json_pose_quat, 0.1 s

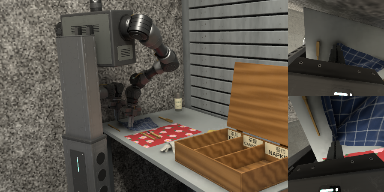R 296 23 39, -2 16 -99, 91 -41 -8, 3. L 381 205 39, -2 6 -100, 90 -43 -5, 2. Base. Camera -1255 -1229 639, 79 58 -21, 58 -81 -6
{"right": {"position": [0.296, 0.023, 0.039], "rotation": [0.073, -0.840, -0.536, -0.036], "gripper": 0.003}, "left": {"position": [0.381, 0.205, 0.039], "rotation": [0.032, -0.844, -0.535, -0.008], "gripper": 0.002}, "base": [0.000, 0.000, 0.000]}

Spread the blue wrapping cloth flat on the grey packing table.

{"right": {"position": [0.284, 0.029, 0.028], "rotation": [0.078, -0.840, -0.536, -0.033], "gripper": 0.002}, "left": {"position": [0.371, 0.210, 0.028], "rotation": [0.051, -0.844, -0.534, 0.004], "gripper": 0.000}}
